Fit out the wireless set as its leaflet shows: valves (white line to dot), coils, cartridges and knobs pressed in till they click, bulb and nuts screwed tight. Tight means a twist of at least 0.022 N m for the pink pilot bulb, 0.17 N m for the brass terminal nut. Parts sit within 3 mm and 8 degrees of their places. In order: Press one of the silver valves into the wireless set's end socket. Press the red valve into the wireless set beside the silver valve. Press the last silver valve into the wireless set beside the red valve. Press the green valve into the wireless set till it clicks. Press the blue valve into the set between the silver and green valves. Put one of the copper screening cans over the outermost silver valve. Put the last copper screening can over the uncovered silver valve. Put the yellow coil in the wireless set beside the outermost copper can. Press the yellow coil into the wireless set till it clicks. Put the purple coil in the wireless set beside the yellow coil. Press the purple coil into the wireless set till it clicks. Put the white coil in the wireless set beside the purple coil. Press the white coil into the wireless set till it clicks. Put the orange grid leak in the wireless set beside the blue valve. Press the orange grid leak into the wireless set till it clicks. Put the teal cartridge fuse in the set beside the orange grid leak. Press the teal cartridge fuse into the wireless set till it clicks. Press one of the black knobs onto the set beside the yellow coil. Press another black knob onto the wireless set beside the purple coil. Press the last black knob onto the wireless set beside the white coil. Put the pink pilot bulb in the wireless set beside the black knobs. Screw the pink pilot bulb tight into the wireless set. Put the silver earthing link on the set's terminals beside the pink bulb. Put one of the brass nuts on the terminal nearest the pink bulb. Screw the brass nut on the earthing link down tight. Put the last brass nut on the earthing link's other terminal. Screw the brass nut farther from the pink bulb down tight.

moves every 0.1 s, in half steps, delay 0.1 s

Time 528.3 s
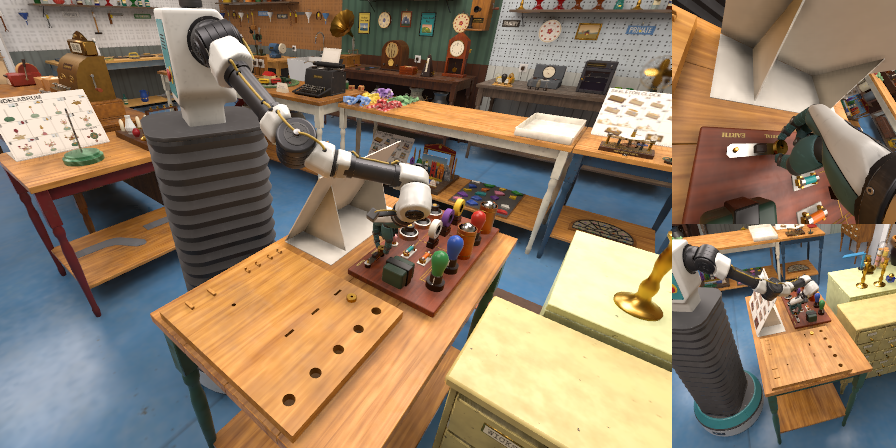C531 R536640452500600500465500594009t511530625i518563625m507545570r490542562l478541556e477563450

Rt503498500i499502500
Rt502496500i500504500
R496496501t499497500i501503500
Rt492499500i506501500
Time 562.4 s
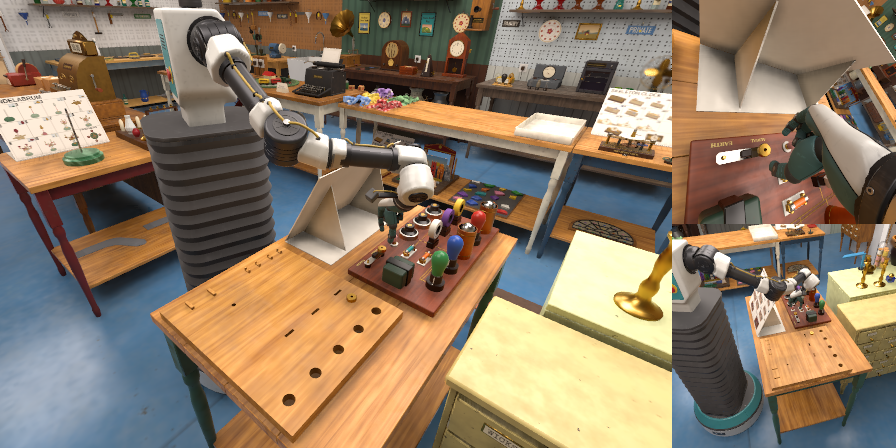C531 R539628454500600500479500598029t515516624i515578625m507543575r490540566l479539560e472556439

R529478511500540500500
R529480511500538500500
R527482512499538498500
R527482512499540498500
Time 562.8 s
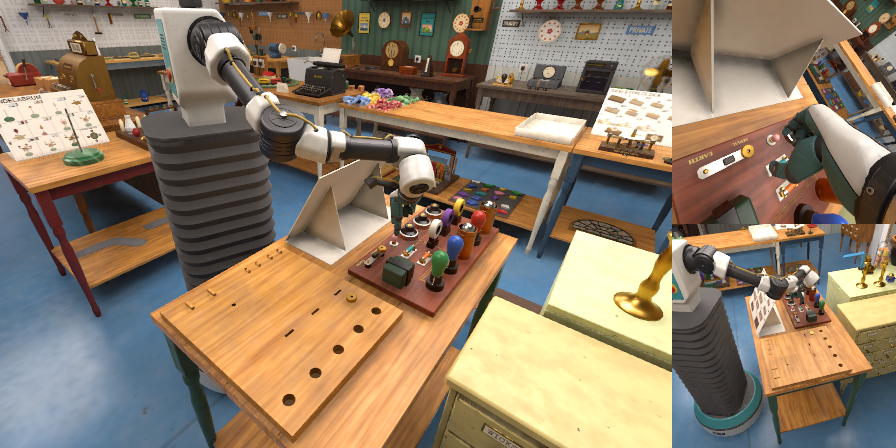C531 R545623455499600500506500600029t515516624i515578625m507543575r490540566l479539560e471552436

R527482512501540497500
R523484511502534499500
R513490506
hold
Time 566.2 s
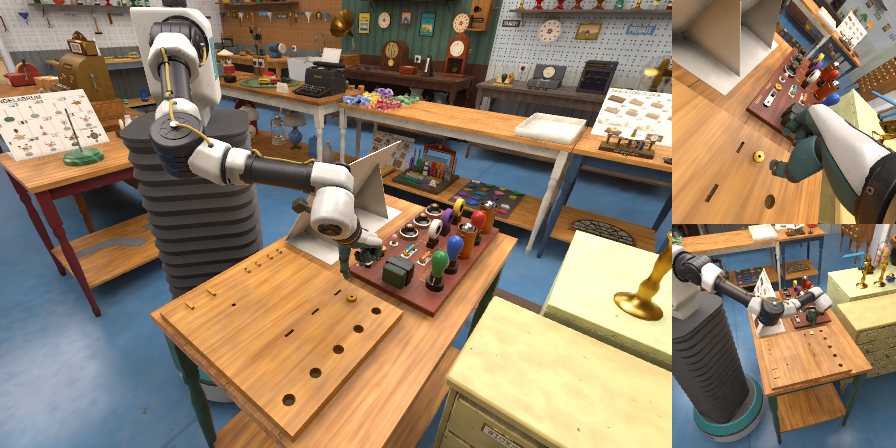C531 R513624406500600500562500578026t515518624i515576625m507543575r490540566l479539560e428552410

R496530501t500498501r500500501
R496524501500502500500m500500501l500500501
R496512501t500498500
hold
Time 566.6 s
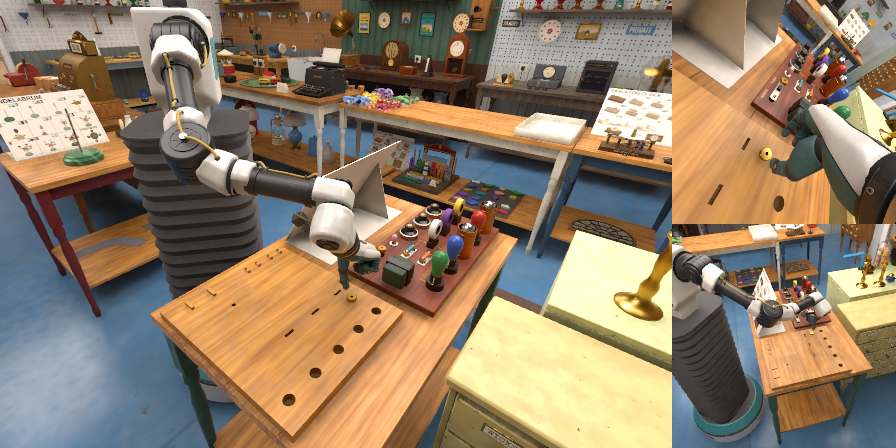C531 R513631406500600500562500578025t515519625i515575625m506543574r490540566l479539560e430558414

hold
hold
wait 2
R499516503
R498536501
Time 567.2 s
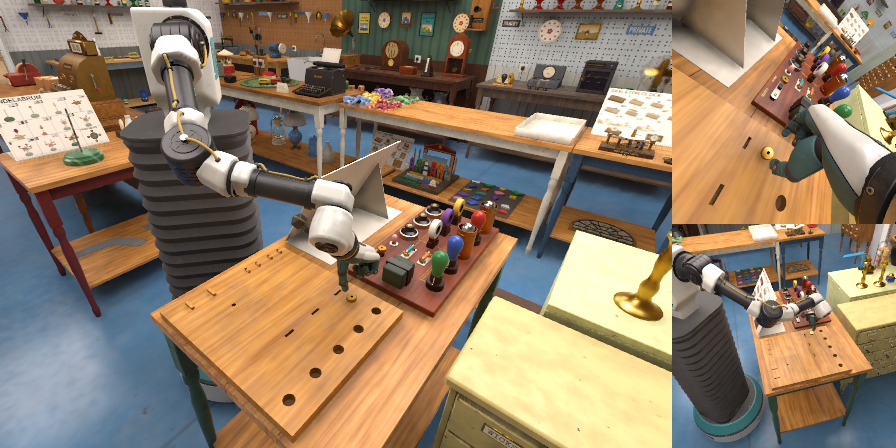C531 R512632406500600500563500578025t515519624i515575625m506543574r490540566l479539560e430558414

R497546503
R497540503
R496534501
R498526501
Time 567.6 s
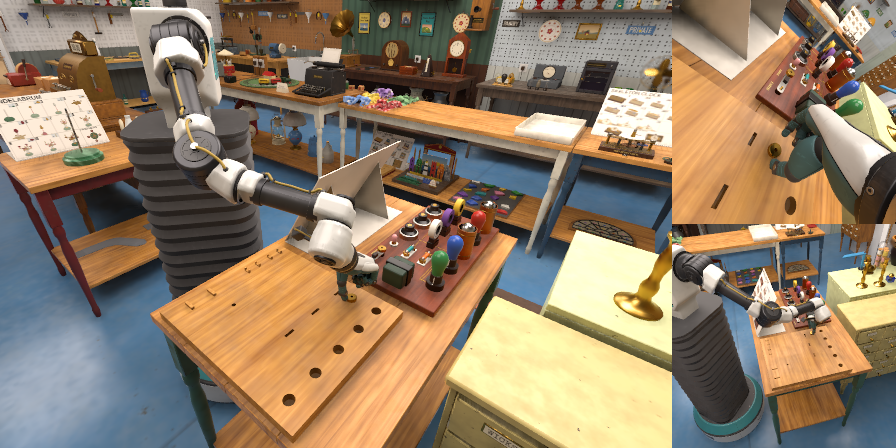C531 R512640405500600500563500578025t515519624i515575625m506543574r490540566l479539560e433563419

R499512503
hold
R497498503
hold
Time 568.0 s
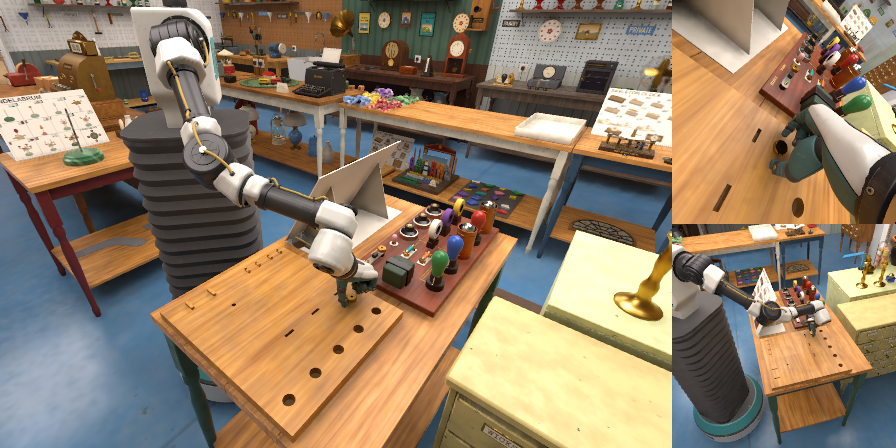C531 R512644405500600500563500578026t515518624i515575625m506543574r490540566l479539560e436564421

hold
Rt500505500i500496500
hold
Rt500505500
Rt500504500i500496500
Rt500504500i500496500
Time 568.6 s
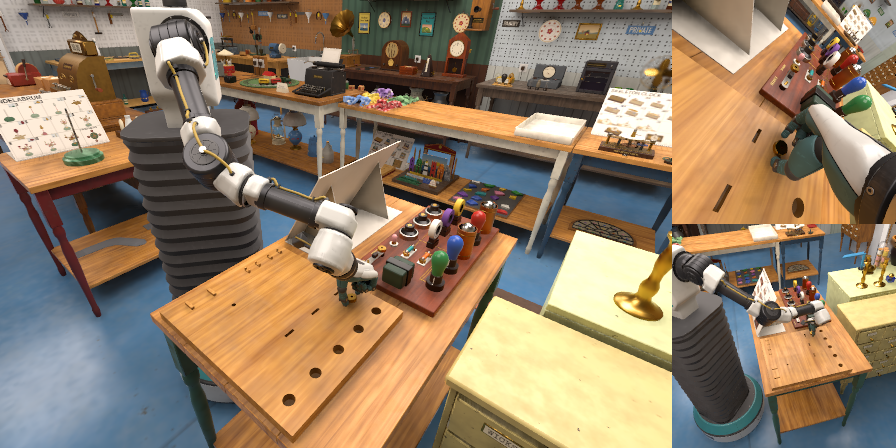C531 R512644405500600500563500578020t515522624i515572625m506543574r490540566l479539560e436564421

Rt500504500i500496500
Rt500504500i500495500
Rt500504500i500495500
Rt500504500i500494500
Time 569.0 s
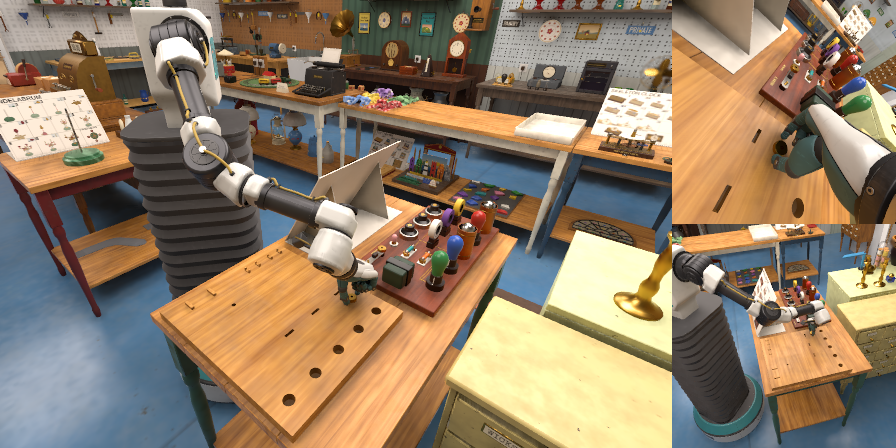C531 R512644406500600500563500578015t515527624i515570626m506543574r490540566l479539560e436564421

Rt500504500i501494500
Rt500504500i501493500
Rt500504500i501492500
Rt500501500i500495499
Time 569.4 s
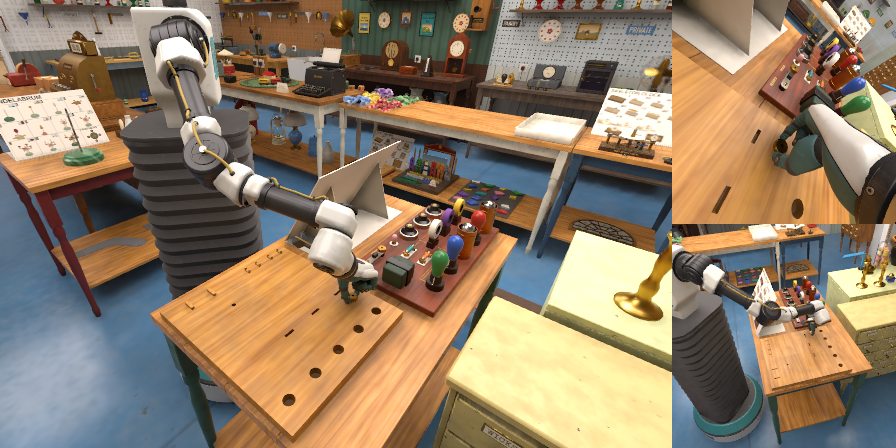C531 R512644406500600501563499578009t515530625i515567627m506543574r490540566l479539560e436564421

Rt500505498i501491497m500500499r500500499l500500499
Rt501510497i502488496m500500497r500500497l501500497
Rt501512496i502487496
Rm500500497r500500497l501501497
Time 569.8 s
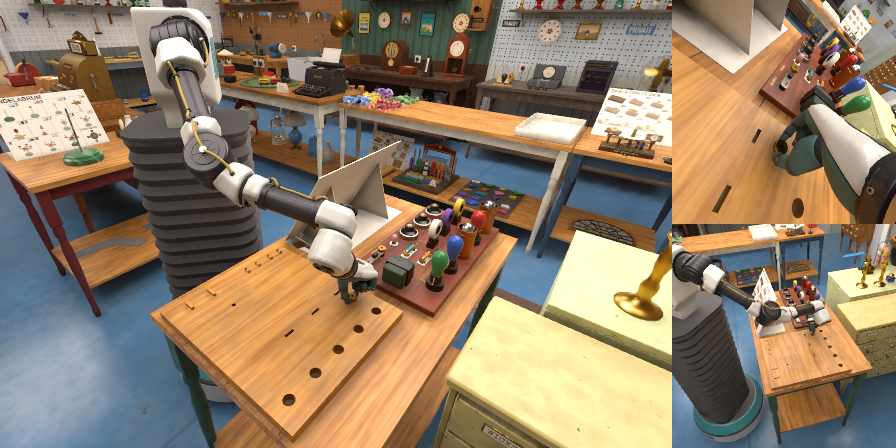C531 R512644405500600500563499578008t515531624i515564626m506543572r490540564l479539558e436564421

Rt501512497m500500497r500500497
R494484500498498501500m500500497r500500497l500500498
R491456499498494501500m500500497r500500497l500500498
R485444499499486498500
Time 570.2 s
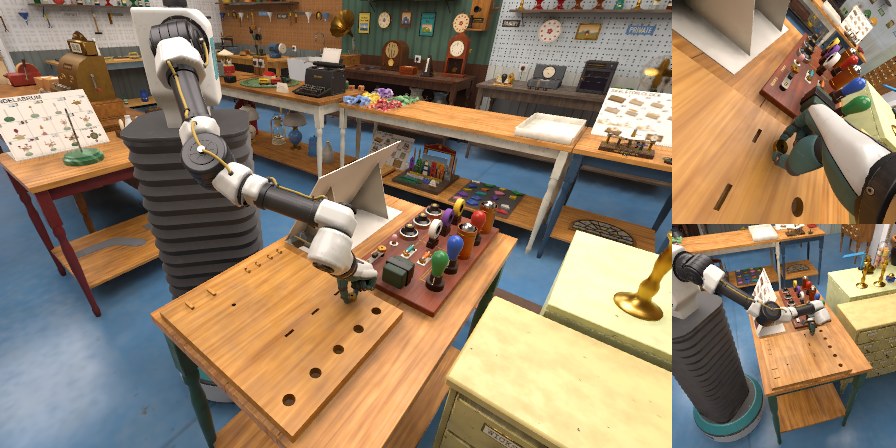C531 R512643405500600500562500579008t515531624i515564626m507544568r490540561l479540555e435564421

R473456496499474498500m500500497r500501497l500501498
R465476495500466500500
R464486493501464502500m500500497l500501498
R465494495501464502500m500501498r499501498l500501498
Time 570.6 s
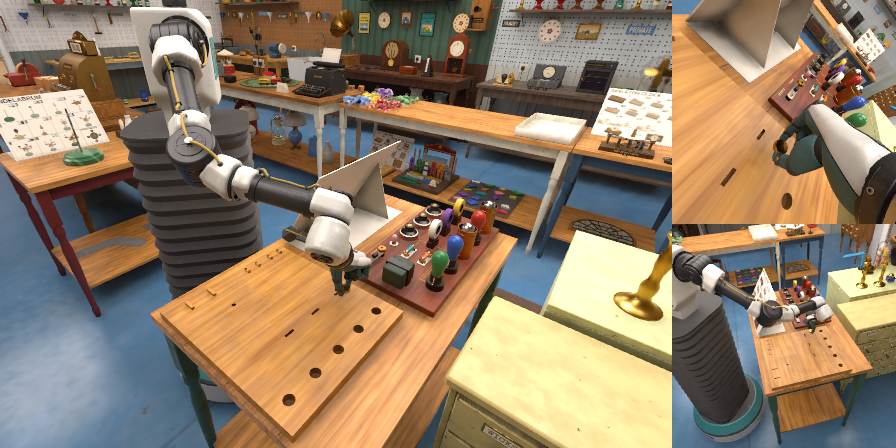C531 R507636404501600500546500589008t515531624i515564626m507544565r491541558l479541553e431559415

R464496493500462500500
R462496494500462500500
R462494494500464500500m500501499r500502499
R463494496501464502500
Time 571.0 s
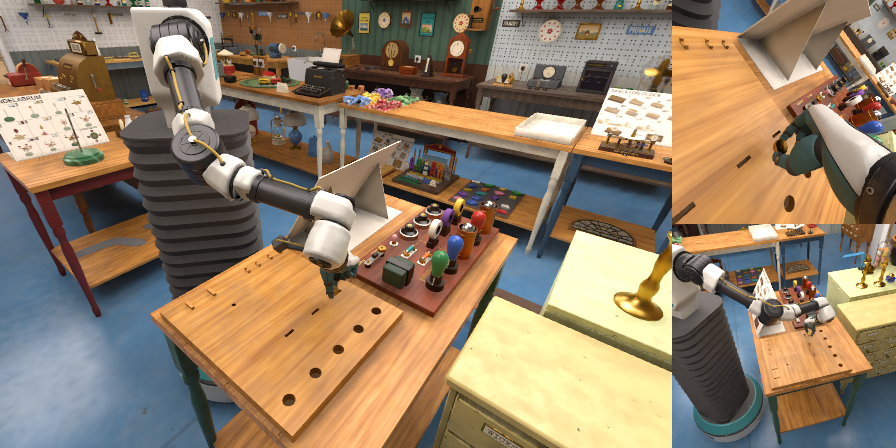C531 R500635402501600500522500598008t515531624i515564626m507545563r490542556l478542551e434559416

R464494493499464503500
R465494495500464500500
R462496494500464500500
R461496492498462501500
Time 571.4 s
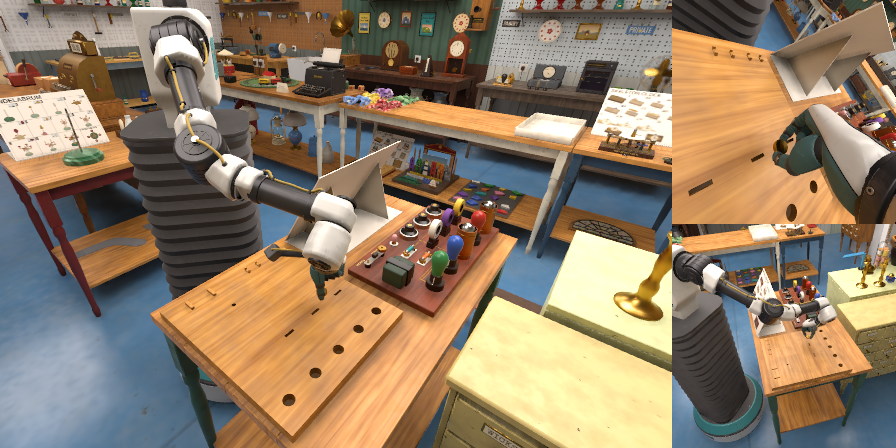C531 R493635400501600500497500600009t515531624i515564626m507545563r490543555l478542551e435559417

R462496494498462501500
R463494496501464502500
R462494494501464502500
R472494497500472500500
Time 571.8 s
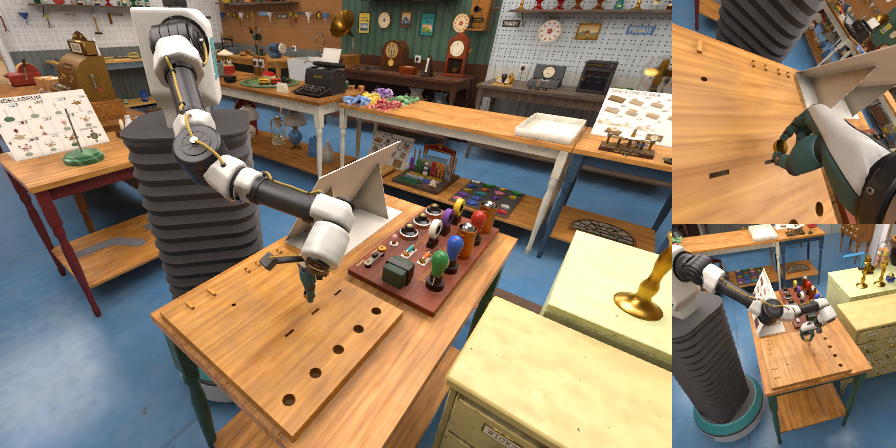C531 R486635398500600500471500596009t515531624i515564626m507545563r490543555l478542551e434559416

R483496499498486501500
hold
hold
R499494504500500500500
B500500501
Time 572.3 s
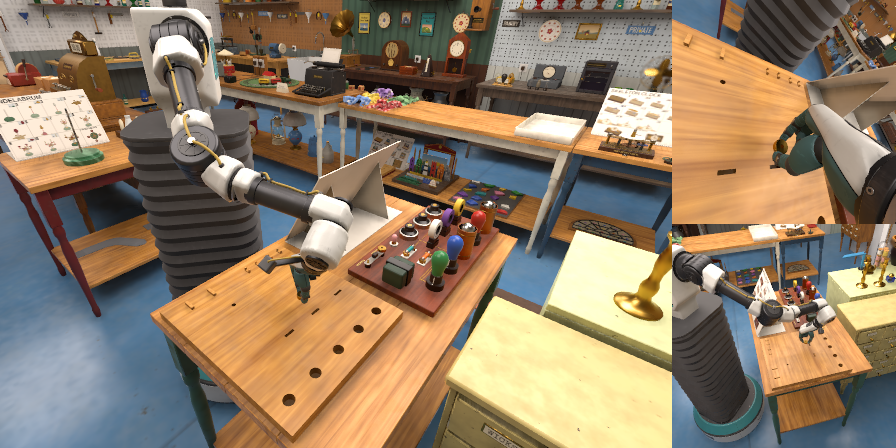C531 R483635397500600500462500592009t515531624i515564626m507545563r490543555l478542551e433559416

B502501509
B505503525
B508505542
B510507556
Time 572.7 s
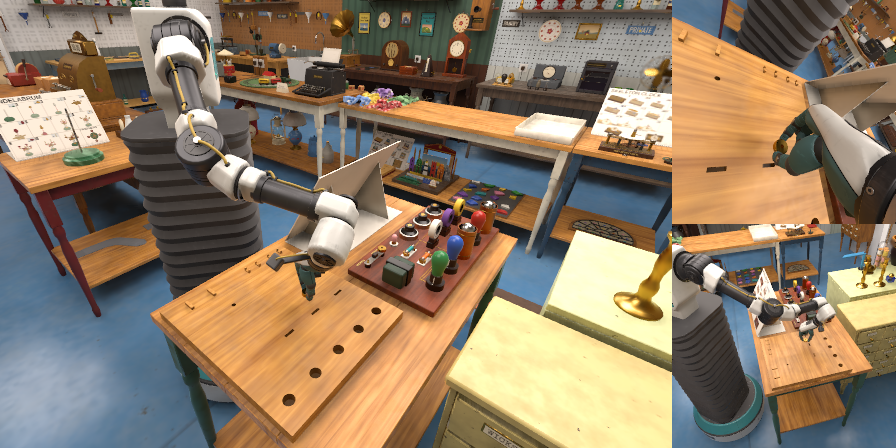C531 R487635401500600500459500591009t515531624i515564626m507545563r490543555l478542551e437559418

B511508563
B512508563
B511507558
B508506547
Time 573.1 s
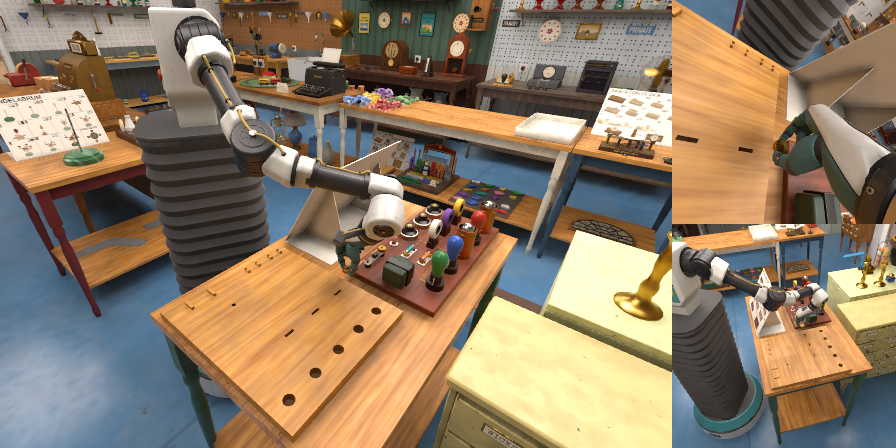C531 R513635425500600500443500582009t515531624i515564626m507545563r490543555l478542551e460559432

B506504533
B503501515
hold
hold
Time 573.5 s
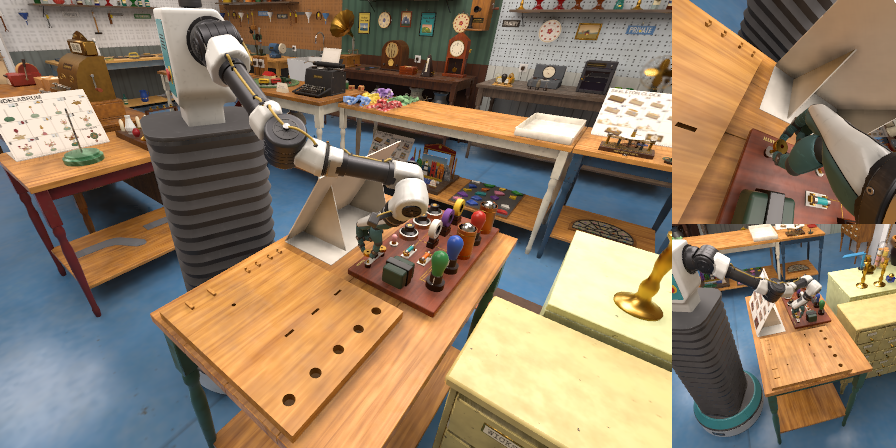C531 R525635440500600500435500576009t515531624i515564626m507545563r490543555l478542551e471559441

hold
hold
hold
hold
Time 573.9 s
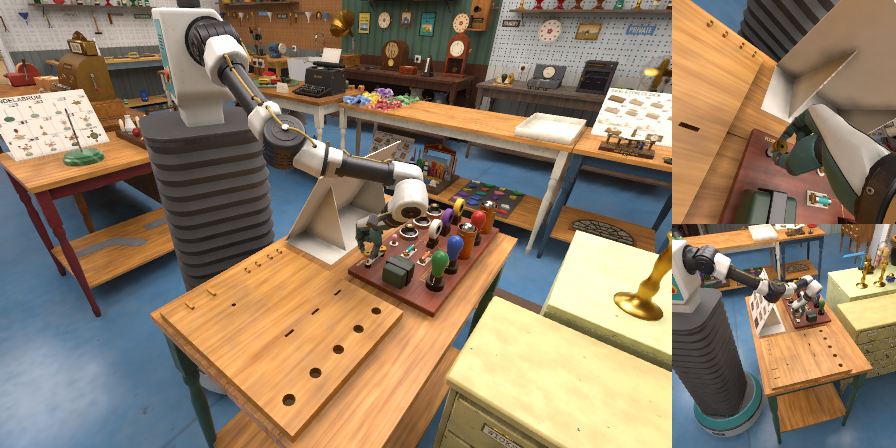C531 R524635439500600500435500576009t515531624i515564626m507545563r490543555l478542551e471559441

hold
hold
R499494503
R503494501500498500500
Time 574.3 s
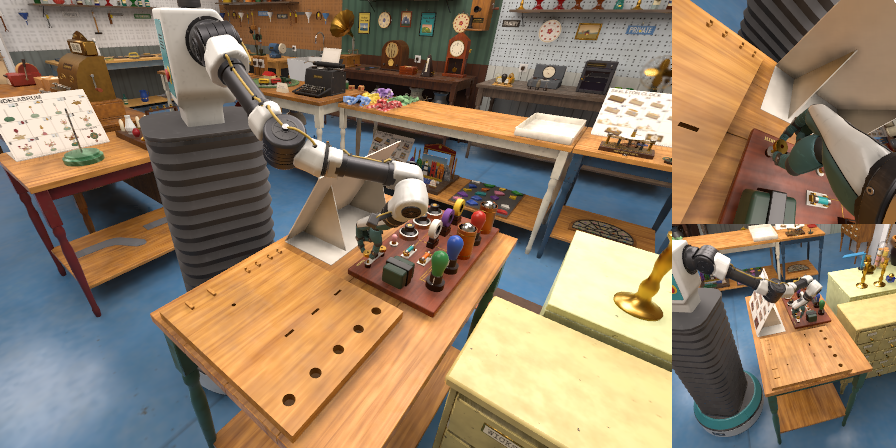C531 R524635439500600500435500576009t515531624i515564626m507545563r490543555l478542551e471559441

hold
R499496503
hold
hold
hold
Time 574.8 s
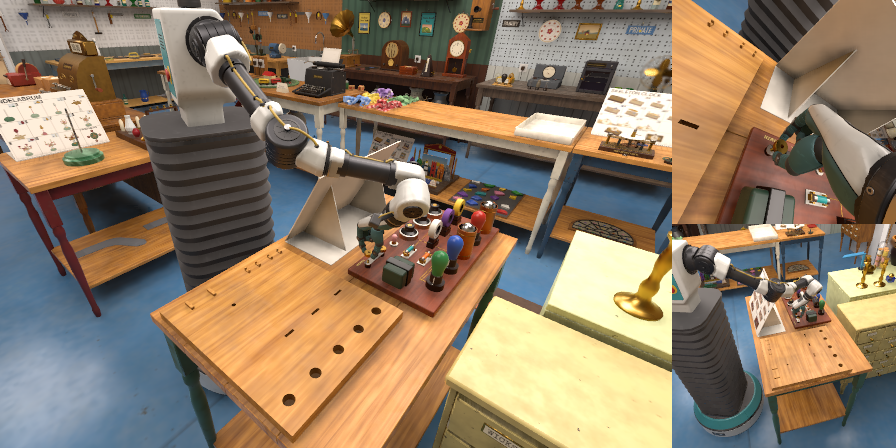C531 R525635439500600500434500575009t515531624i515564626m507545563r490543555l478542551e472560442

hold
hold
R497494503
hold
hold
R497494503
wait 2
R496498501
R496500501
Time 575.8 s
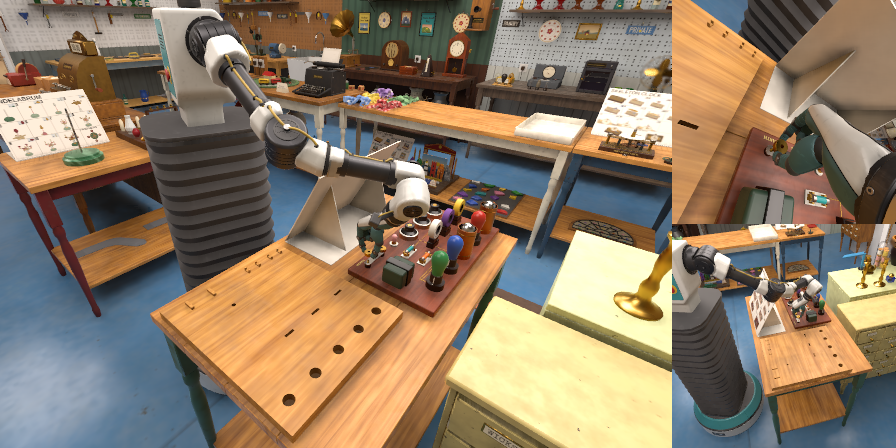C531 R525635439500600500434500575009t515531624i515564626m507545563r490543555l478542551e472560442

R497504503t502513496i502489497
R499504503
R499506503
R496504501
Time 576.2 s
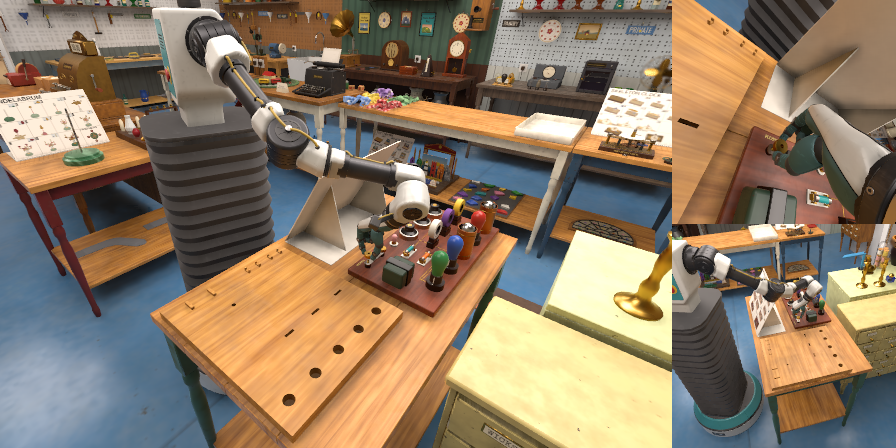C531 R525636439500600500434500575008t516531624i515564626m507545563r490543555l478542551e473560444

R494504502
R496504501
R497504503
R497504503
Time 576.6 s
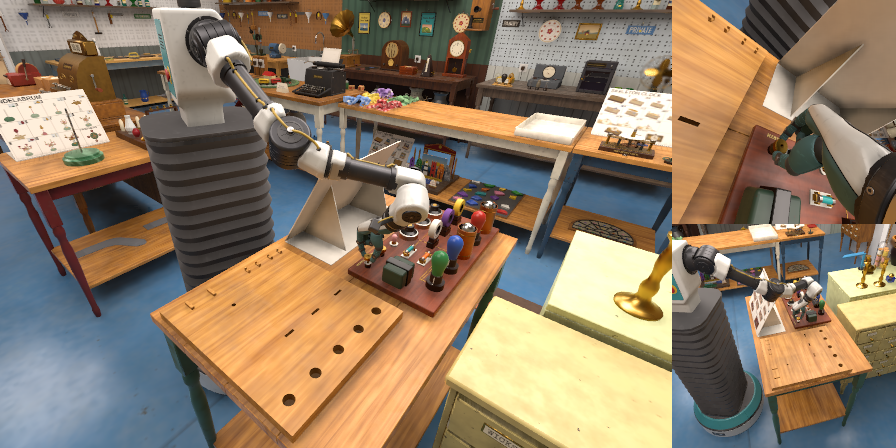C531 R525638439500600500434500575008t516531624i515565626m507545563r490543555l478542551e474561445

R497502503
R497502503
R497502503
hold
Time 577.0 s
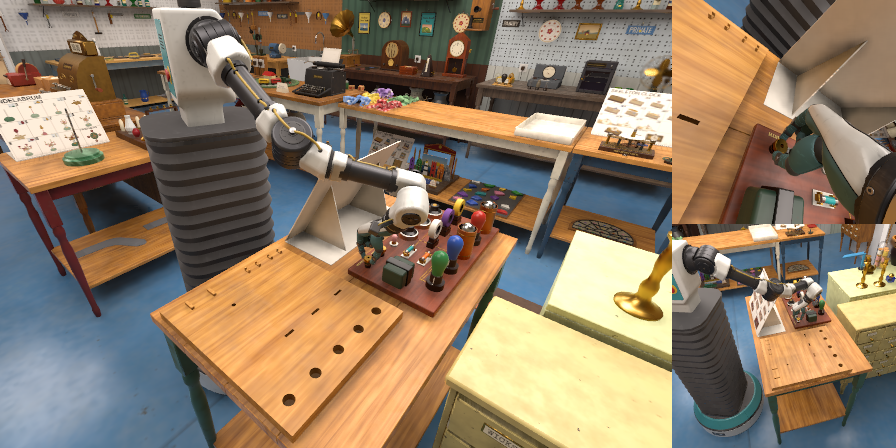C531 R525640439500600500434500575008t516532624i515565626m507545563r490543555l478542551e475562447

R495494504
hold
hold
R497496503
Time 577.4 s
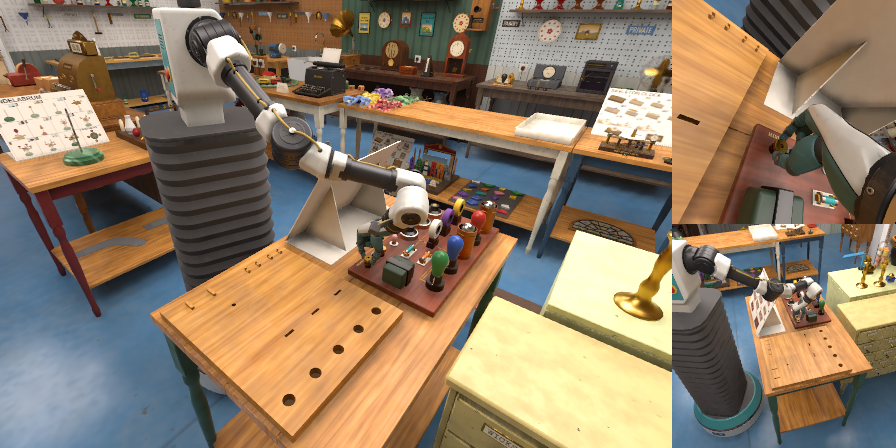C531 R525640439500600500434500575009t516531624i515565626m507545563r490543555l478542551e475562447

hold
hold
Rt501510497i502490497m500500501r500500501
Rt500499500i500501500m500500502l500500501
Rt500495500i500505500m500500503r500499502l500499502
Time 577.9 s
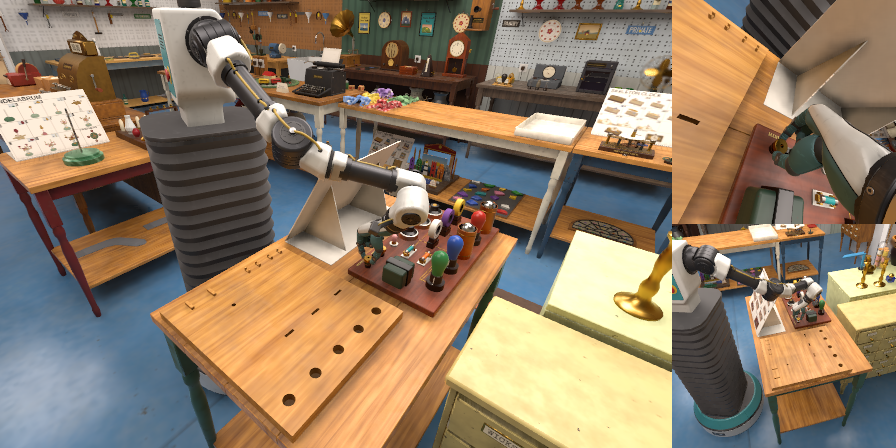C531 R525640439500600500434500575009t516531624i516565626m507545563r490543556l478542551e475562447

Rt496496500i504504500r500499502
Rt490500500i510500500m500500502r500499502l501499502
Rt486505500i513496500r500500502l501500502
Rt488507500i511494500m500500502
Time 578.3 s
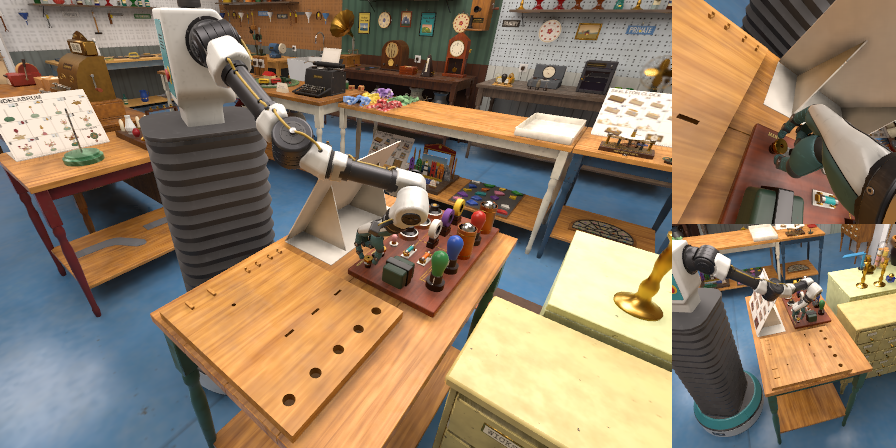C531 R525640439500600500434500575013t509528624i523568626m507545566r490542559l478540553e475562447

Rt496508500i504493500r500500501
Rt504510499i497490498l500500501
Rt509512498i493487496r500500501
Rt511508499i494491497m500500501
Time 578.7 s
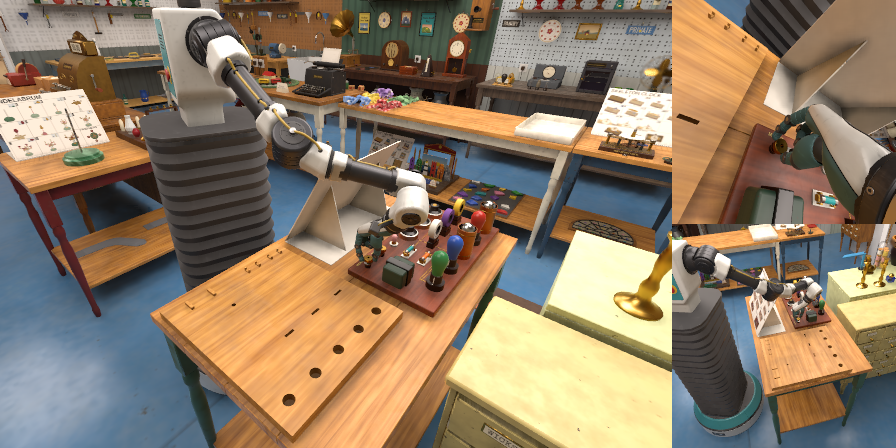C531 R525640439500600500434500575001t502537624i529559625m507545568r490542560l478541555e475562447

hold
Rt510508498
Rt511509498i495491497
Rt512509497i494491496
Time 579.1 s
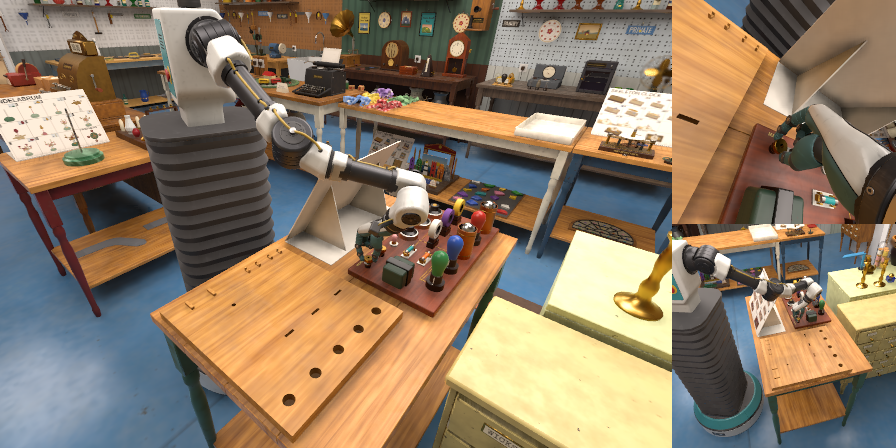C531 R525640439500600500434500575003t505535624i526560626m507545569r490542561l478541555e475562447

Rt512510496i493491496l501500501
Rt512511496i494490496
Rt511513496i495488496r500500501
Rt510514496
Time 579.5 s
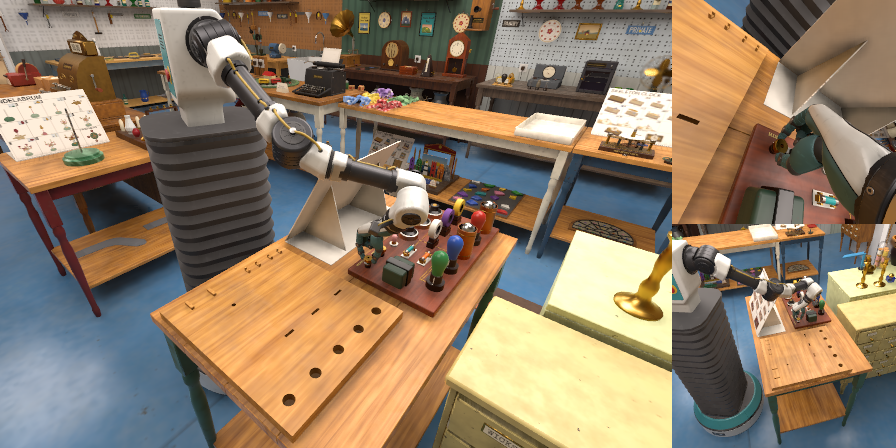C531 R525640439500600500434500575008t511531624i518564626m507545569r490542561l479541556e475562447

Rt505501499i498500500
Rt503498499i500503500m500500501
Rt501496499i499504500
Rt498497500i501503500
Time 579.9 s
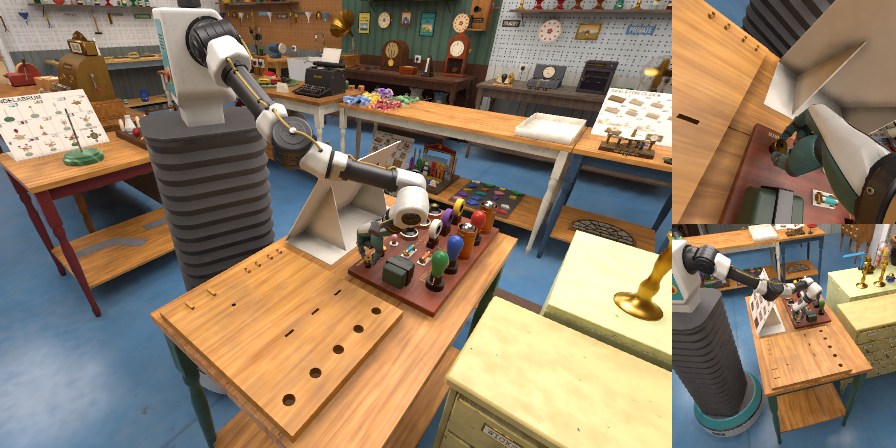C531 R525640439500600500434500575012t517529624i515567626m507545569r490542562l479541556e475562447

Rt492499500i507501500
Rt486503500i513497500
Rt486507500i514494500
Rt491508500i508493500
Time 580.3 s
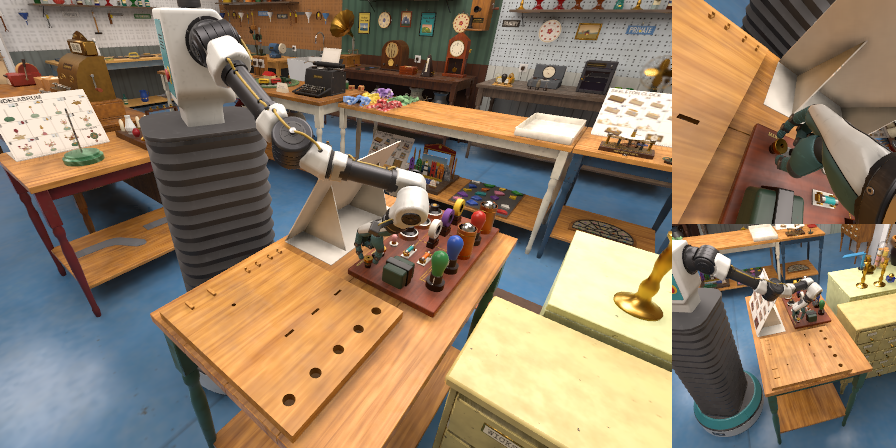C531 R525640439500600500434500575012t506529624i525567626m507545569r490542562l479541556e475562447

Rt500510500i500491499
Rt508512499i495488497
Rt510512498i493488496
Rt511508499i495491497
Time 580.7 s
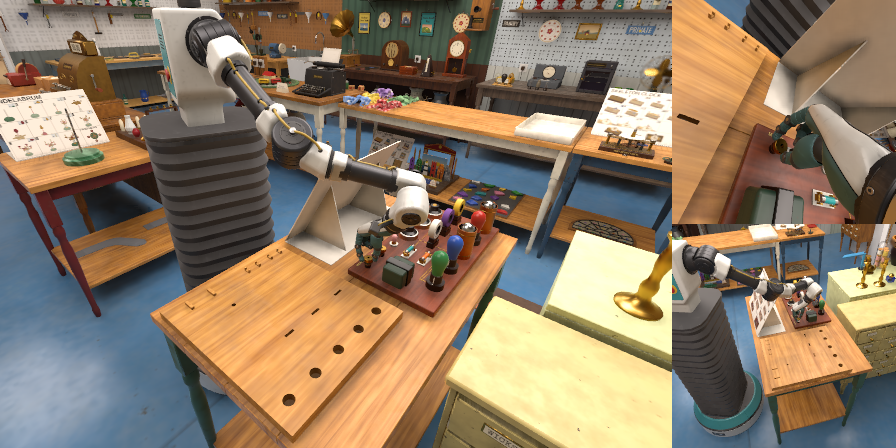C531 R525640439500600500434500575001t502536624i529559626m507545569r490542562l479541556e475562447

Ri495491497
Rt512508498i495491497
Rt512509497i494491496
Rt513510497i494491496
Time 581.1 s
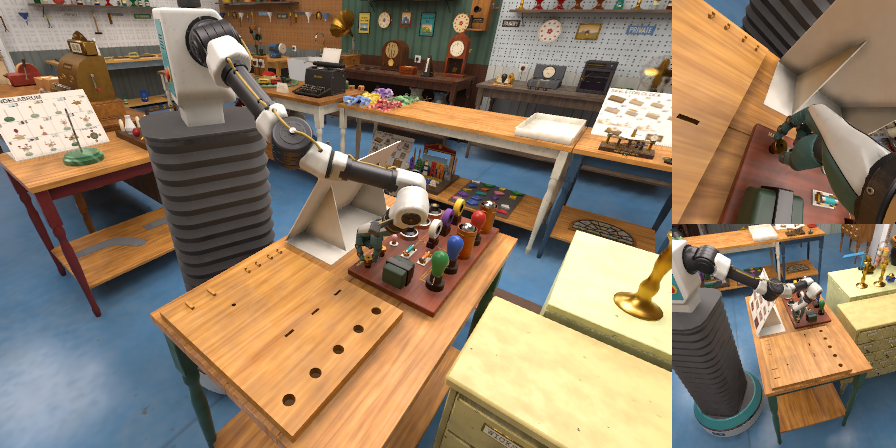C531 R525640439500600500434500575004t505534625i526561626m507545569r490542562l479541556e475562447

Rt513511496i494490496
Rt512512496i494489496
hold
Rt508514495
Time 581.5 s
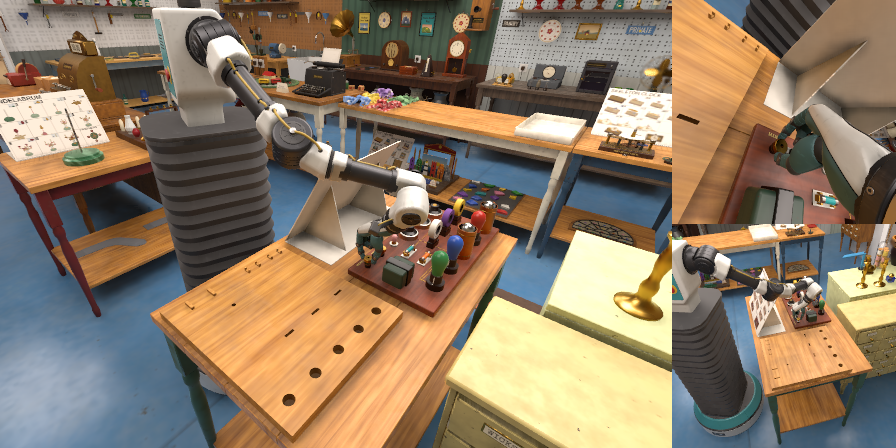C531 R525640439500600500434500575009t513531625i517564626m507545569r490542562l479541556e475562447

Rt503499499i498501500
Rt502496499i499504500
Rt500496500i499504500
Rt495498500i505503500
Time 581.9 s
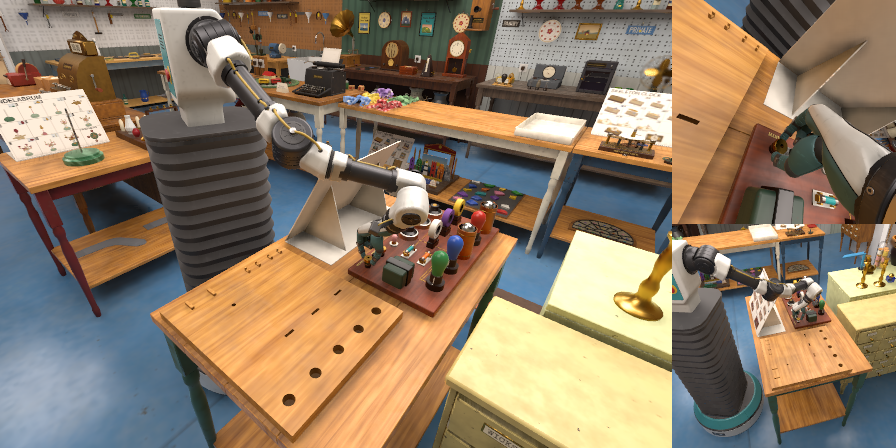C531 R525640439500600500434500575013t517528624i515567626m507545570r490542562l479541556e475562447

Rt488502500i511499500
Rt485506500i514495500
Rt489508500i511493500
Rt497509500i503492499
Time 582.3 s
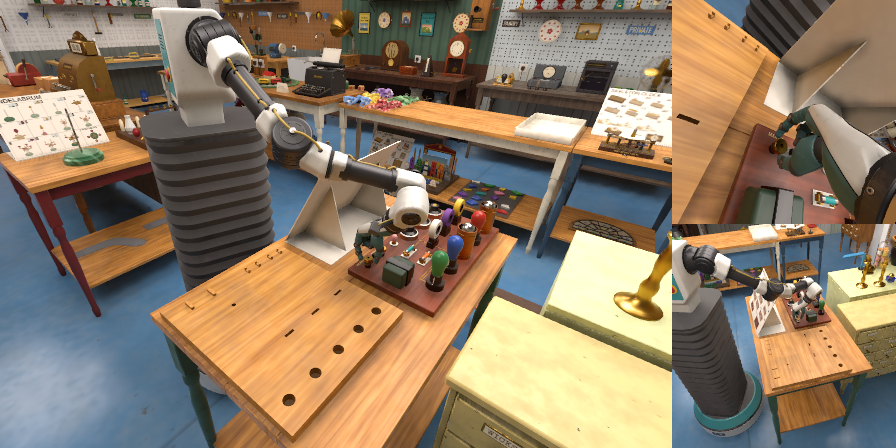C531 R525640439500600500434500575010t503531624i528565626m507545570r490542562l479541556e475562447

Rt505511499i496489498
Rt509512498i493487497
Rt511508499i495491497
Ri495491497
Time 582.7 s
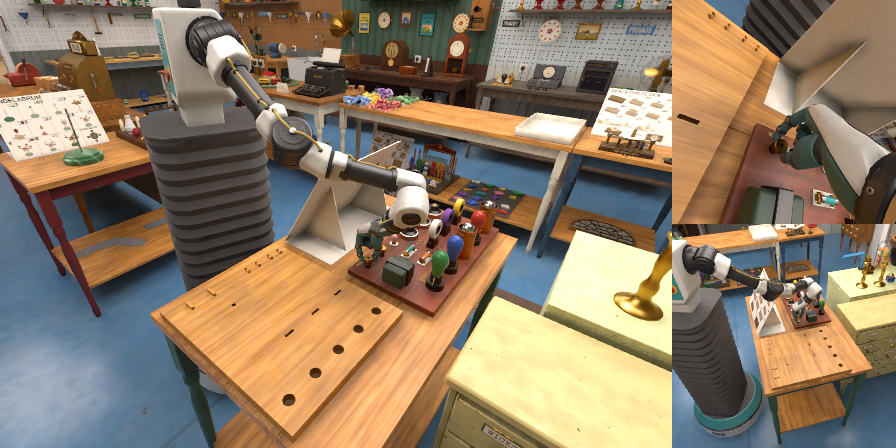C531 R525640439500600500434500575001t503536624i528560626m507545570r490542562l479541556e475562447

Rt511508498
Rt511509497i494491496
Rt512510497i494491496
Rt513511497i494490496
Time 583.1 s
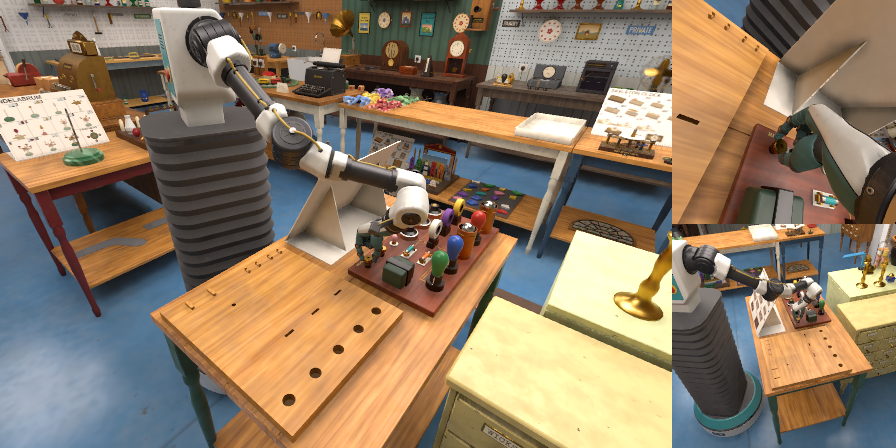C531 R525640439500600500434500575005t506534624i524562626m507545570r490542562l479541556e475562447

Rt512512496i494489496
Rt511513495
hold
Rt504500499i498501500
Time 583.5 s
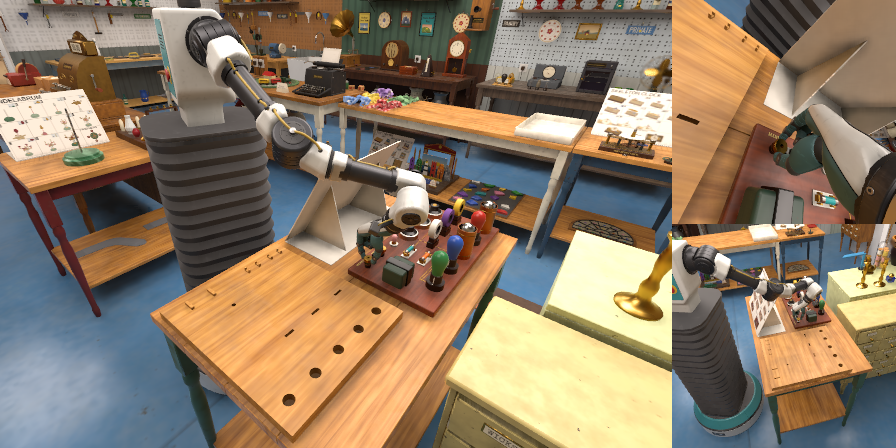C531 R525640439500600500434500575009t514531624i516564626m507545570r490542562l479541556e475562447

Rt503497500i499504500
Rt502496500i499504500
Rt497497500i502503500
Rt490500500i508500500
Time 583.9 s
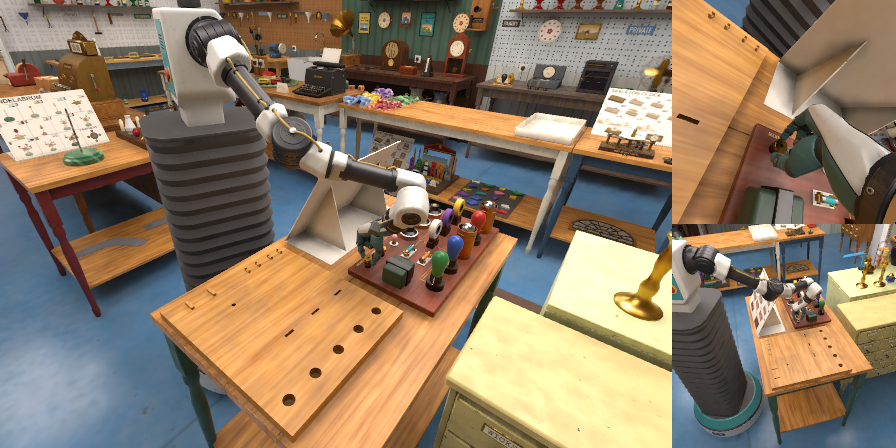C531 R525640439500600500434500575014t517527624i515568626m507545570r490542562l479541556e475562447

Rt485504500i513496500
Rt486507500i513493500
Rt494508500i507493500
Rt503510499i499491498
